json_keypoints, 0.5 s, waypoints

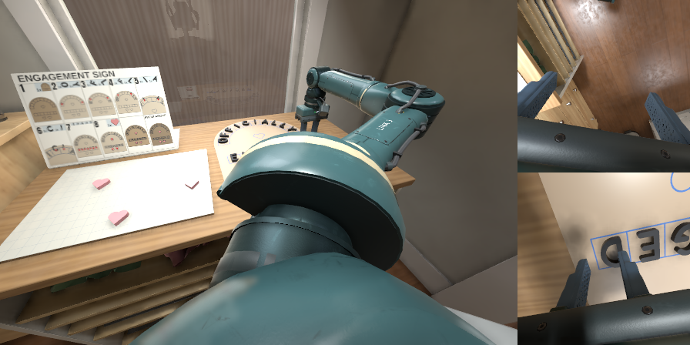R 64 -727 864, -1 0 -100, 79 61 -1, 36. L 378 176 1135, 0 0 -100, 0 100 0, 110. Base. Head -72 40. Camera 56 -80 1196, 24 -73 -64, -95 -31 0
{"right": {"points": [65.2, -726.9, 984.0, 41.5, -743.6, 864.2, 85.6, -709.5, 863.7]}, "left": {"points": [378.0, 175.9, 1255.5, 377.9, 240.8, 1135.4, 378.0, 110.8, 1135.5]}, "base": [0.0, 0.0, 0.000], "head": [-1.253, 0.701]}

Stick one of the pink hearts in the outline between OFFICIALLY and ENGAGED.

{"right": {"points": [198.0, -627.4, 1005.4, 165.5, -650.2, 885.9, 226.8, -604.0, 885.0]}, "left": {"points": [377.9, 175.5, 1255.6, 377.9, 240.5, 1135.6, 378.0, 110.5, 1135.7]}, "base": [-0.1, -0.1, 0.000]}
